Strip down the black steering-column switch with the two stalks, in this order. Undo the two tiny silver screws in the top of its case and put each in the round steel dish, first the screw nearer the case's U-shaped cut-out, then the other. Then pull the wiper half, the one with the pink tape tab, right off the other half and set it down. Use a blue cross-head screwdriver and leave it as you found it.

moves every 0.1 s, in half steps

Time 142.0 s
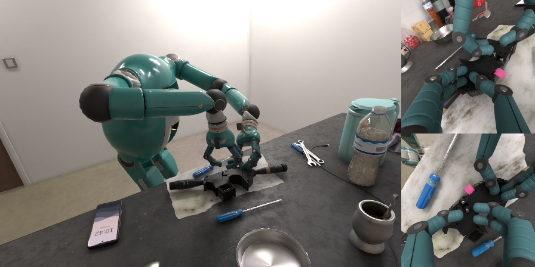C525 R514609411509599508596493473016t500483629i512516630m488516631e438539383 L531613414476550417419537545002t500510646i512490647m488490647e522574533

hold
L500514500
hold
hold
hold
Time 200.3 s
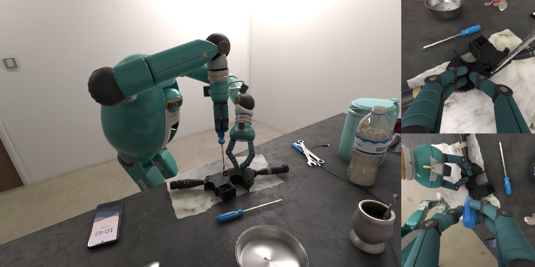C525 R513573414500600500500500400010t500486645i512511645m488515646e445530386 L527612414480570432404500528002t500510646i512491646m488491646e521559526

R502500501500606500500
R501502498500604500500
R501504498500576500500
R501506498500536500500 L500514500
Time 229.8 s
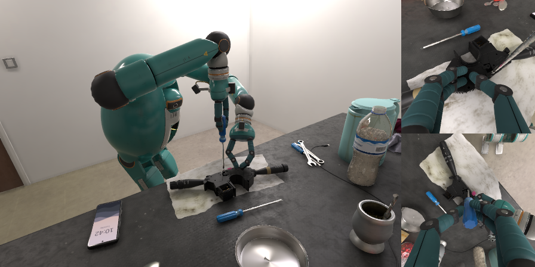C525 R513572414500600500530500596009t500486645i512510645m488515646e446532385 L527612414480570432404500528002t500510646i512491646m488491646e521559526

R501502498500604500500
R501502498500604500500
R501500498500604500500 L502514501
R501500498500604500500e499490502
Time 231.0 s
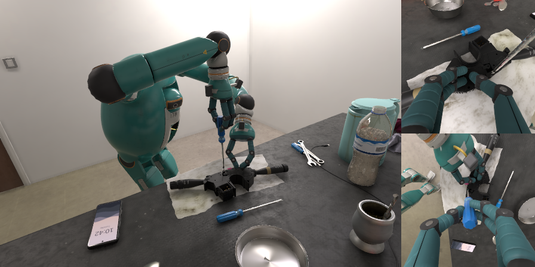C525 R513572414500600500557500417009t500486645i512510645m488515646e445529386 L527612414480570432404500528002t500510646i512491646m488491646e521559526

R501502498502604501500
R501500498500604500500 L502512501
R500502500500604500500
R500502500501606498500e494490501
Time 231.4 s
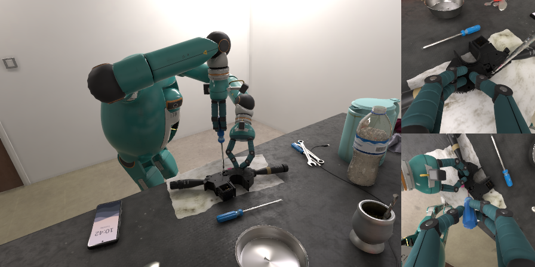C525 R513572414500600500482500402009t500486645i512510645m488515646e445528386 L527612414480570432404500528003t500510646i512491646m488490647e521559526

R501500498501604498500
R501502498500598500500
R501506498500562500500
R503506499500522500500
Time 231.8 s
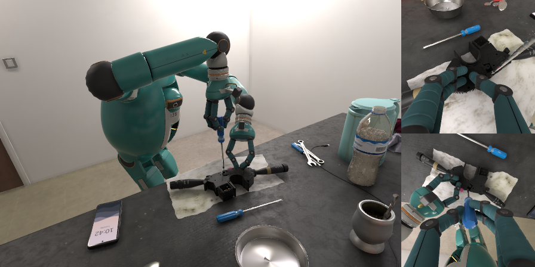C525 R513572414500600500425500434009t500486645i512510645m488515646e444527386 L527612414480570432404500528003t500510646i512491646m488490647e521558526

R501508498 L500514500
hold
hold
Lm500494502
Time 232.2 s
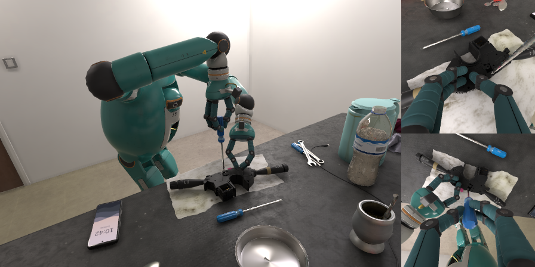C525 R513572414500600500425500434009t500486645i512510645m488515646e445527386 L527612414480570432404500528003t500510646i512491646m488490647e521559525

hold
R501506498500476500500 L502512501m500495502
R501508498500440500500
R501508498499416502500
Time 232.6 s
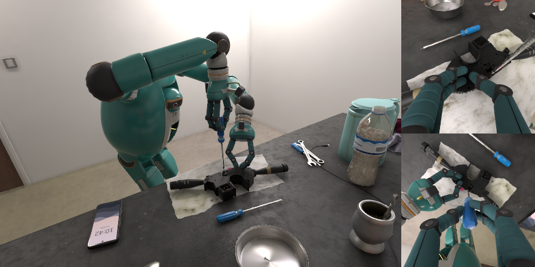C525 R513572414500600500446500416009t500486645i512510645m488515646e445527386 L526612414480570432404500528003t500510646i512491646m488490647e521559525

R501508498499408502500
R501508498502406501500 Lm500496503
R501508498502406501500
R501508498500406500500
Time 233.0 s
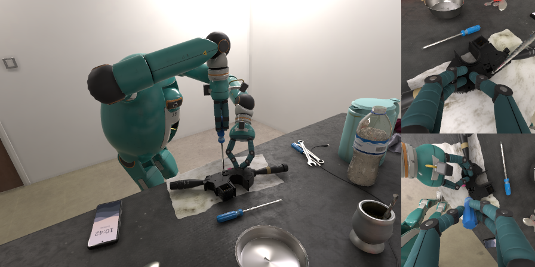C525 R513572414500600500511500401009t500486645i512510645m488515646e445529386 L527612414480570432404500528003t500510646i512491646m488490647e521559525

R501508498500406500500
R501508498499408502500
R501508498499408502500
R501508498500406500500
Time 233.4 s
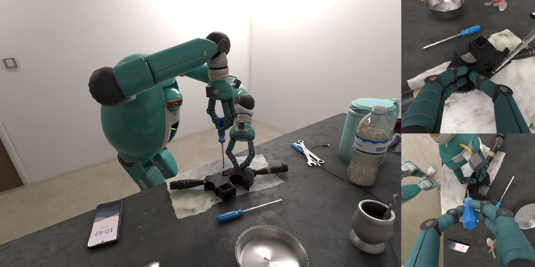C525 R513572414500600500571500430009t500486645i512510645m488515646e445530386 L527612414480570432404500528002t500510646i512491646m488491647e521559525

R501508498502406501500 Lm500495502
R500508500499408502500
R500510500499408502500
R501508498501406503500
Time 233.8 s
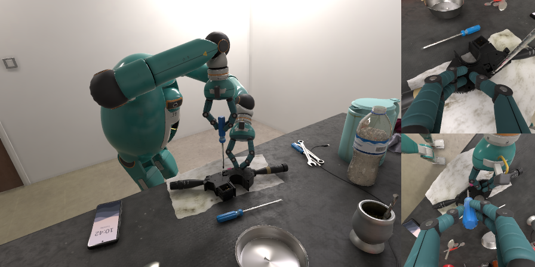C525 R513572414500600500599500490009t500486645i512510645m488515646e446532385 L527612414480570432404500528003t500510646i512491646m488490647e521558525

R501508498501406503500
R501508498500406500500
R501508498500408500500
R501508498499408502500 Lm500496501
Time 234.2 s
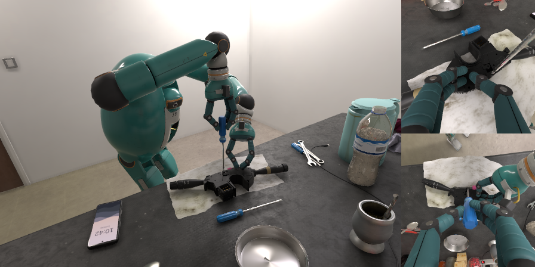C525 R513572414501600500584499554009t500486645i512510645m488515646e446533385 L527612414480570432404500528003t500510646i512491646m488490647e521558525

R501508498501406503500
R501508498501406503500
R501508498499408502500
R501510498500408500500
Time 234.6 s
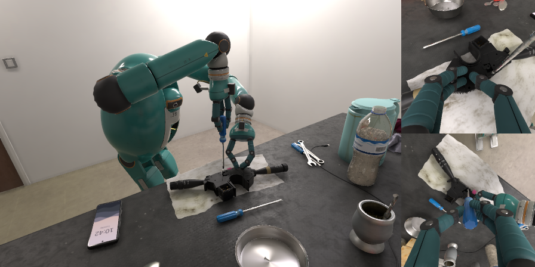C525 R513572414500600500531500595009t500486645i512510645m488515646e447535385 L527612414480570432404500528003t500510646i512491646m488490646e521559525

R500508500500408500500 Lm500496502
R500508500499408502500 L502514501
R501508498499406502500
R501508498499406502500
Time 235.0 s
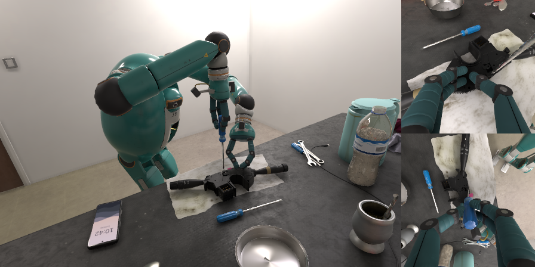C525 R513572414501600500464500593009t500486645i512510645m488515646e447537385 L527612414480570432404500528003t500510646i512491646m488490646e521559525

R501510498499406502500
R501508498499408502500 Lm500496503
R501508498501408503500
R499510497501406503500
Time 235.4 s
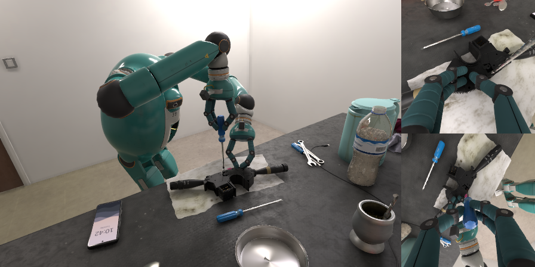C525 R513572414500600500418500558009t500486645i512510645m488515646e448538385 L527612414480570432404500528002t500510646i512491646m488491647e521559525

R499508497500408500500
R501508498500408500500 Lm500496502
R501510498500406500500 L500512500
R503508499499416502500
